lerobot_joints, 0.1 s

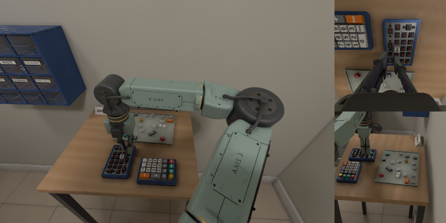R joints 48 107 -79 122 -70 90 85, 600 112 66, 0 0 -100, 15 99 0, 16. Torso joints 569. Base. Camera 242 -8 511, 78 -7 -62, -10 -100 0
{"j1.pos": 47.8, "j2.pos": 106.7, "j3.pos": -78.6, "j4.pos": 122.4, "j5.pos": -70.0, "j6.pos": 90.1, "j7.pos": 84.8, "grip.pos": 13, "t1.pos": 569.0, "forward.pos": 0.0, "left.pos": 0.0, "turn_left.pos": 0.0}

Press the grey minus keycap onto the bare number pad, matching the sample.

{"j1.pos": 47.7, "j2.pos": 106.6, "j3.pos": -78.8, "j4.pos": 122.4, "j5.pos": -70.1, "j6.pos": 90.0, "j7.pos": 84.7, "grip.pos": 9, "t1.pos": 569.1, "forward.pos": 0.1, "left.pos": 0.1, "turn_left.pos": 0.0}
